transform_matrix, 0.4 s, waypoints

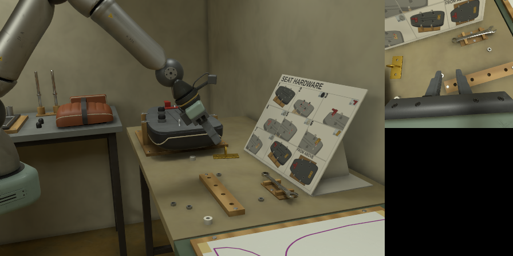R 509 -394 129, 39 -37 -84, -69 -72 0, 29. Base. Camera -273 -1050 418, 70 67 -25, 68 -73 -4
matrix: 0.612 -0.689 0.389 0.509 -0.581 -0.725 -0.370 -0.394 0.537 0.001 -0.844 0.129; gripper: 0.029
base: 0.000 0.000 0.000

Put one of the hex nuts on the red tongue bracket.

matrix: 0.525 -0.781 0.339 0.456 -0.657 -0.625 -0.422 -0.534 0.541 -0.001 -0.841 0.071
